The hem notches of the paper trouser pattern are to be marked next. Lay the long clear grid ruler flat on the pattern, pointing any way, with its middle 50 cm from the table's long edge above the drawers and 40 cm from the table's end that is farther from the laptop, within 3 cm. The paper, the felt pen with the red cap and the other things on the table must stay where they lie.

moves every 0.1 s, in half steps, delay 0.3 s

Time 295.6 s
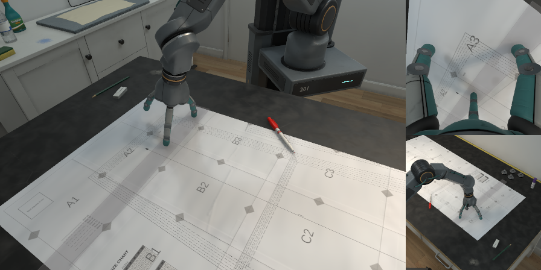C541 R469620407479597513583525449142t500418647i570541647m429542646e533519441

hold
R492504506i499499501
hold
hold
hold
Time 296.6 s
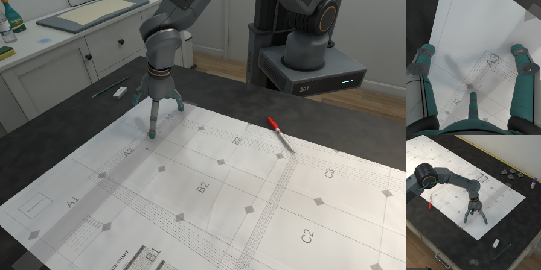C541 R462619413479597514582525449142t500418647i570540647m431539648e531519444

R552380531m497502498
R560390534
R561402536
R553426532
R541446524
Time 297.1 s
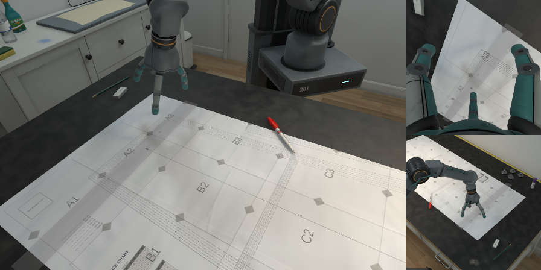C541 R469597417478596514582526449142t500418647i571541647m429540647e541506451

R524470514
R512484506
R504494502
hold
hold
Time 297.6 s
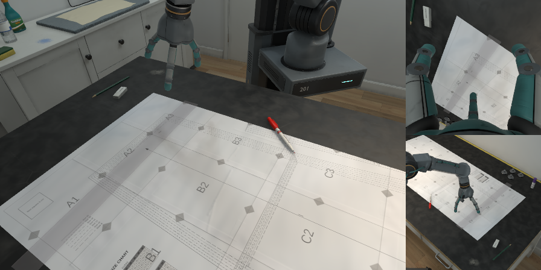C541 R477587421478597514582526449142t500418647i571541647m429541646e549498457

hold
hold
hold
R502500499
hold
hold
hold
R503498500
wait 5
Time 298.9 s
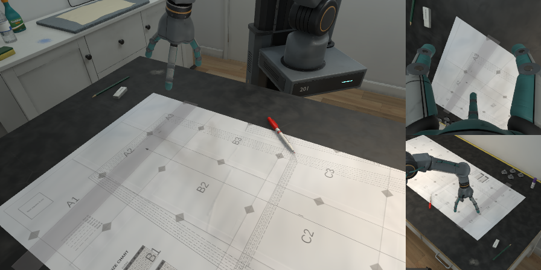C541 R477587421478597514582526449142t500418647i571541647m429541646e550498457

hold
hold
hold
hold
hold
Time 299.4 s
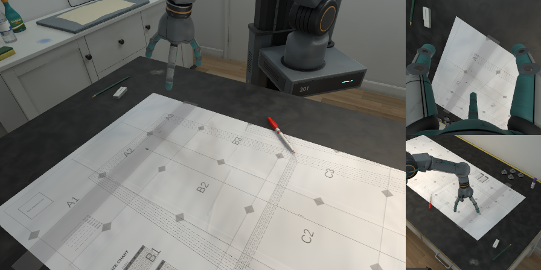C541 R477587421478597514582526449142t500418647i571541647m429541646e550498457

hold
hold
hold
hold
hold
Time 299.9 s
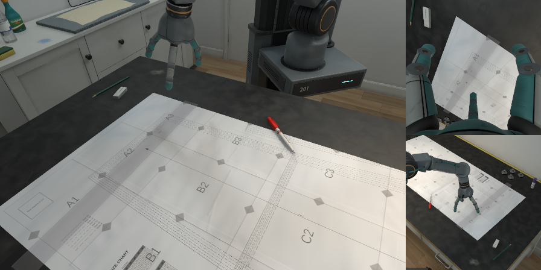C541 R477587421478597514582526449142t500418647i571541647m429541646e550498457

done
